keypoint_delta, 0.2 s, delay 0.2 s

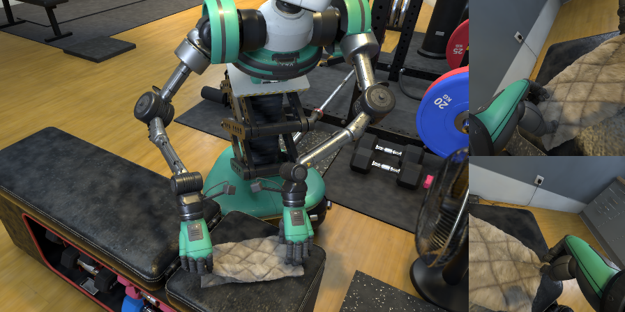R -63 755 548, 7 100 -1, 19 -2 -98, 0, tips 14 38 125, 22 52 126, 3 49 126, -12 47 122, -27 49 109. L 147 785 627, -9 99 6, -19 -7 98, 52, tips 15 -13 124, 21 -81 125, 4 -81 125, -13 -81 121, -28 -83 109. Camera 1268, 1 59 80, 100 -1 0

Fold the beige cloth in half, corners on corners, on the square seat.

R500500500t507545473i496472485m502487493r500500500l500500500 L502502506500499496498499505t500500500i500500500m500501500r500501500l500501500
